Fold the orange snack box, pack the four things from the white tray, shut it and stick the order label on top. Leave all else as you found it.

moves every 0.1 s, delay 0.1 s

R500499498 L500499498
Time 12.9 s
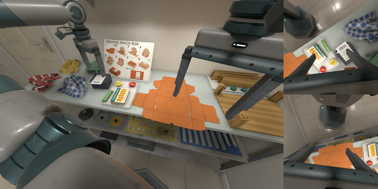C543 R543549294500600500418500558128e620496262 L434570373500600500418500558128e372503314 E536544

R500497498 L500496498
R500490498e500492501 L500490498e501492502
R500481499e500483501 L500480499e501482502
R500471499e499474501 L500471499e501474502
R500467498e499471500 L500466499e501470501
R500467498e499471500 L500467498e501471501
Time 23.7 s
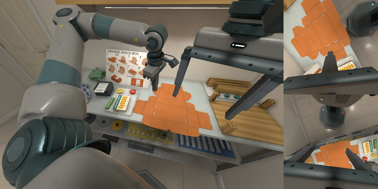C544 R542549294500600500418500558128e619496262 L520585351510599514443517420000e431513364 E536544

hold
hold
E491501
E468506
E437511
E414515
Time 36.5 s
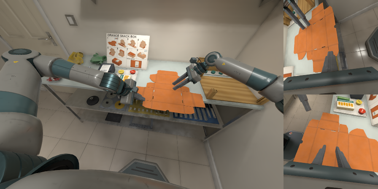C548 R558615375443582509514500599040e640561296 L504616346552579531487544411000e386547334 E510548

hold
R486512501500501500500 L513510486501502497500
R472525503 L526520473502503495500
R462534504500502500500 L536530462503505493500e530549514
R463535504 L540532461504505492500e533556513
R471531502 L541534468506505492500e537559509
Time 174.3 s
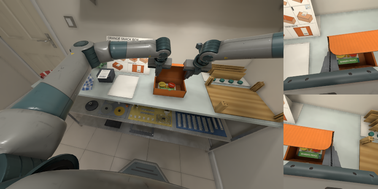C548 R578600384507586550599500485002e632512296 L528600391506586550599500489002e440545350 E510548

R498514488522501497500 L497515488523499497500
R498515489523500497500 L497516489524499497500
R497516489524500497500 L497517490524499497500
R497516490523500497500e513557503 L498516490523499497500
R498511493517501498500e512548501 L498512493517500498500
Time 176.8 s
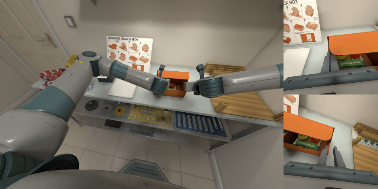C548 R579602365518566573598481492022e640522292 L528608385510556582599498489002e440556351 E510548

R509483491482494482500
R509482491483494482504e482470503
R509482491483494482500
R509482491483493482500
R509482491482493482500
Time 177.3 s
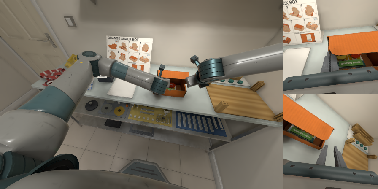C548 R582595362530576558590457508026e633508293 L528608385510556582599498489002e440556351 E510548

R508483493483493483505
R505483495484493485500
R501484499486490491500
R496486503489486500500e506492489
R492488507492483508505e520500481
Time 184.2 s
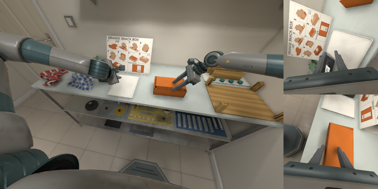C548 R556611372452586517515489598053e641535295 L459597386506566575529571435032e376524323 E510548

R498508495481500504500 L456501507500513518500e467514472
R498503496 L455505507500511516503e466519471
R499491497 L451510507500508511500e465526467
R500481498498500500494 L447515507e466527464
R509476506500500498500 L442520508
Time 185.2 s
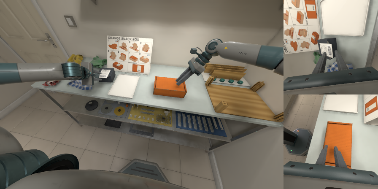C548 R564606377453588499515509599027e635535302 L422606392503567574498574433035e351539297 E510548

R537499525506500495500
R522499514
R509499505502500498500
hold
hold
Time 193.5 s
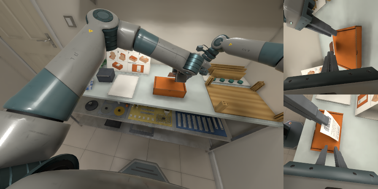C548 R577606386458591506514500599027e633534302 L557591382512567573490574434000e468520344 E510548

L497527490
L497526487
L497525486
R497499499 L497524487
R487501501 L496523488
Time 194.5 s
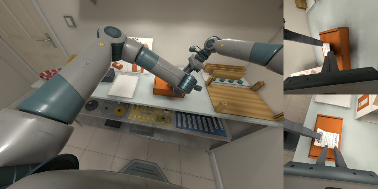C548 R566608388458591506515500599027e629535305 L556610375512567573490574434000e471532345 E510548

R472509503
R484512501e490506508
R493515500
R497515499
R498511499
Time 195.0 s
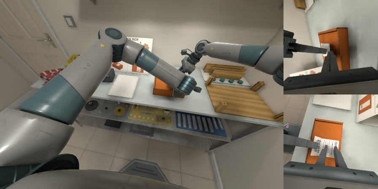C548 R558613389458591506515500599026e624536309 L556611375512567573490574434000e472533346 E510548

hold
L499500499500500500500
hold
hold
L499497499500500500514
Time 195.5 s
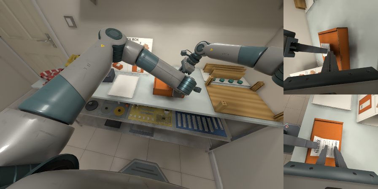C548 R558613390458590507516500599026e624537310 L556611375511566574489575434000e472533346 E510548

L499494499
hold
L499494498
L497494491
R499506499 L495491483
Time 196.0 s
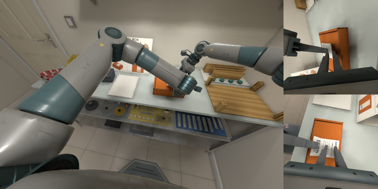C548 R558613390458590507516500599026e624537310 L556609375512566574489575434014e472532346 E510548

R499499499 L490487479499500500500
R498491496 L483484482498501499511
R495490479 L471479494497502498500e465481505
R492490464 L460474504495503497508
R493497463 L451469511494504496500
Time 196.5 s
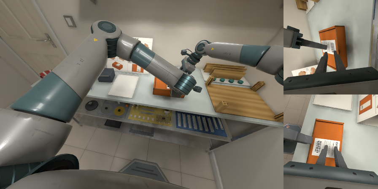C548 R557612386458591506516500599027e625536309 L550604368513568572489573433034e468528345 E510548

R495505475 L448468514493505496508
R498512489 L447468517493505496500
R498514497 L447469518493505496509e419482494
R499510499 L447468518494505496500
R500507499 L450469515494505496500
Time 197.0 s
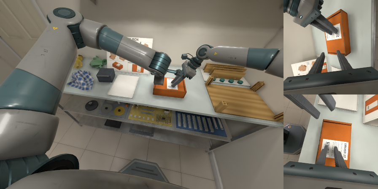C548 R556614379458591507516500599026e630535305 L530592375522573565489568427051e438520347 E510548

L464478511
L480488507497502498500
hold
R500507499
L500499500
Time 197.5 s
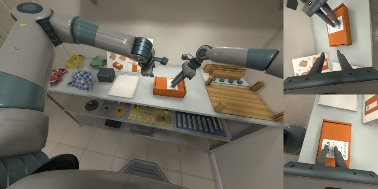C548 R557614380458590507516499599026e631535305 L519585379527575560488564425051e418517343 E510548

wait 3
L499500500
hold
L499500501
hold
hold
L500500500
hold
R500500499
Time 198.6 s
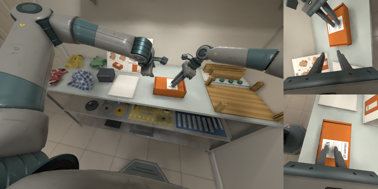C548 R557614380458590507516499599026e631535305 L519585379527575560488564425051e418517343 E510548

R501488499
R507475498500500499507e502485495
R517463496502500498500
R530459493505500497514
R541460490506500496500
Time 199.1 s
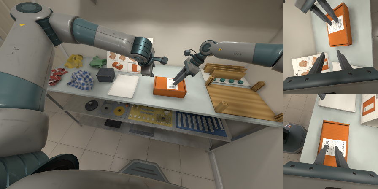C548 R560607378459591508516498599043e632531303 L519585379527575560488564424051e418516342 E510548

R548461490507500495508
R552462490507500495500
R554462490507500494509e524484466
R554462489507500494500e522484466
R545468491506501495500
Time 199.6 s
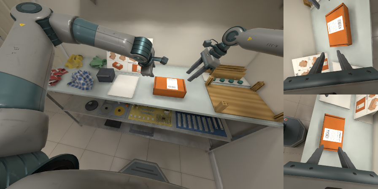C548 R579592375465592517515488598059e642524290 L519585379527575560488564424051e417517342 E510548

R528479494
hold
R503496499
hold
hold
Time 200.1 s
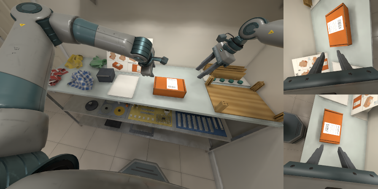C548 R589585374468592521516483597059e647521282 L519585379527575560488564424051e417517343 E510548

hold
hold
R498499499
R497499499
hold
hold
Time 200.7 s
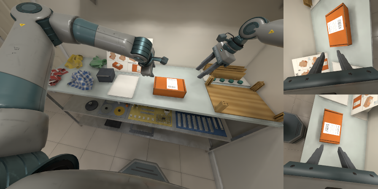C548 R589585374468592521516483597059e647521282 L519585379527575560488564425051e417517343 E510548

hold
hold
hold
hold
hold
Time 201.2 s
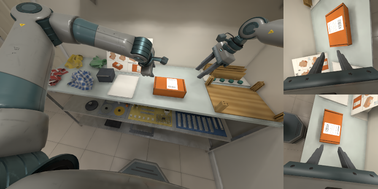C548 R588585374468592521516483597059e647521283 L519585379527575560488564425051e417517343 E510548

hold
hold
hold
hold
hold
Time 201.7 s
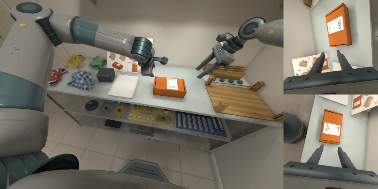C548 R588585374468592521516483597059e647521282 L519585379527575560488564425051e417517343 E510548

done
